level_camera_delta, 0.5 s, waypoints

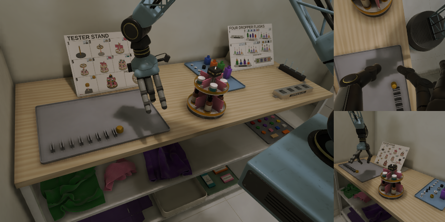R -14 518 804, 23 97 2, 24 -3 -97, 41, tips 0 -34 176, 30 124 157, 0 31 178, -30 125 157. Camera 684, 6 60 80, 99 -10 0

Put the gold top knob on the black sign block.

R383581432505447491501t500500500i500500500m500500500r500500500
